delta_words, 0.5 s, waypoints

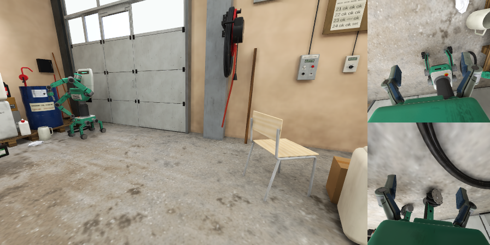R -2376 898 3285, 29 96 3, -11 0 99, 116. L -2227 281 2599, 0 100 0, -92 0 40, 116. Base. Camera 1068, 0 25 97, 100 0 0

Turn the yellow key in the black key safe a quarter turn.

R right 3 down 19 away 16 tipnear 2 ccw 13 tipleft 3 close 8 L down 1 B500500500
